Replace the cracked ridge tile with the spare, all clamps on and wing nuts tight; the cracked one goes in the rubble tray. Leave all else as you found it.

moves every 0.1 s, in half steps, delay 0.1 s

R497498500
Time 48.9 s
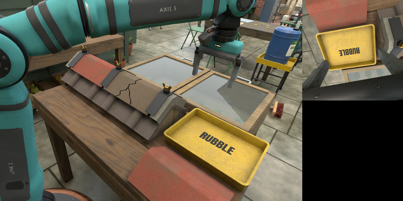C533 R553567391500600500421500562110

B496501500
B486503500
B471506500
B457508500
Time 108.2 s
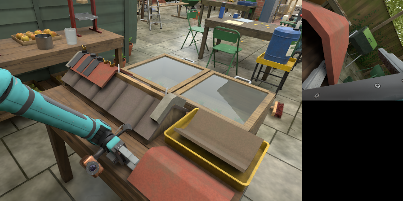C533 R502635353574505433481406471110

R510452503483500490500
R508434516481498496500
R517414527476496505500
R526400536472492511500
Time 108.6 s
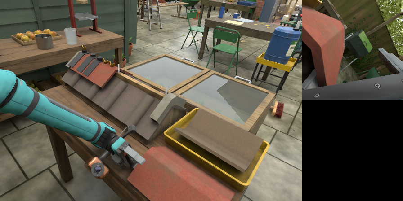C533 R506630351575497433477405478110

R536394549467488515500
R545394558463482517500
R550404564465474514500
R553414563468464509500
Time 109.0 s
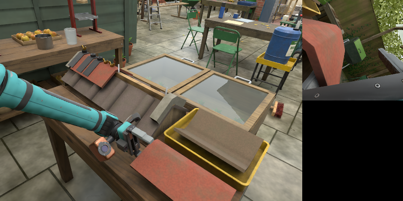C533 R511616358578493438486401493110

R546432556479456502500
R535446543485448497500
R523462529493442492500
R511474518496438492500
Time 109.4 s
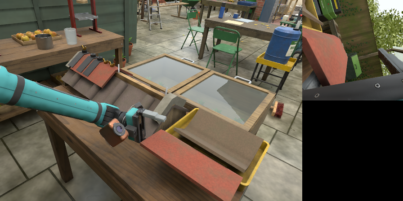C533 R519605367590490457491400503110

R504482508497434490500
R500490500499430492500
R503494492499428492500
R508498489500428493500
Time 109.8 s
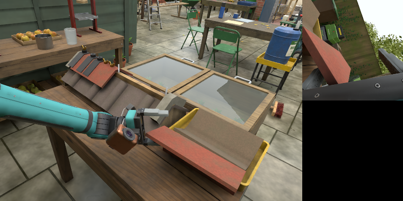C533 R522602369598485490485401501110

R519502484501432496500
R529504481501434498500
R541506475500438500500
R549508471499438502500
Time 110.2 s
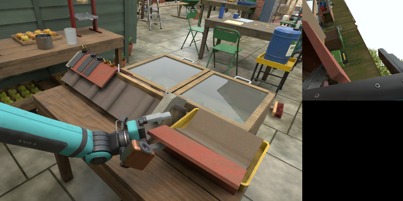C533 R524601368595482527482402495110

R556508467499440502500
R563506465499444502500
R564506463500450500500
R560506465500458500500
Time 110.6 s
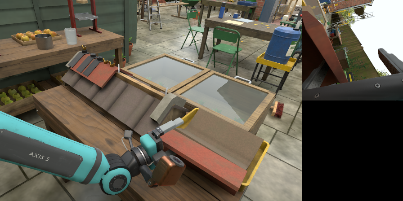C533 R533602364581482556486402490110

R551506471500466500500
R545502476501476498500
R533500485501486498500
hold
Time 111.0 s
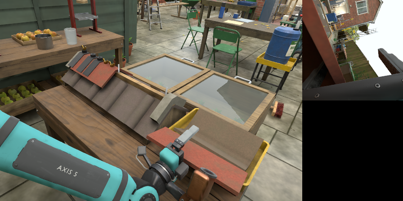C533 R541604359568484572489401487110

hold
hold
R500492500
hold
hold
